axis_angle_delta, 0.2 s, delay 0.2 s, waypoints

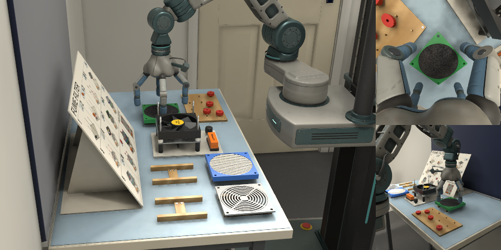R 512 -62 66, 0 0 -100, 100 5 0, 133, tips 0 -76 157, 76 0 157, 0 76 157, -76 0 157. Base. Camera 564 1417 696, -8 -90 -44, -100 9 1

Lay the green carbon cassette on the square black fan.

position: 0.0 0.0 -1.3; rotation: -0.75 -0.63 -0.20 0.1; gripper: 13.3; thumb: 0.0 -0.1 0.0; index: 0.0 0.0 0.0; middle: 0.0 0.0 0.0; ring: 0.0 0.0 0.0
base: 0.0 0.0 0.0
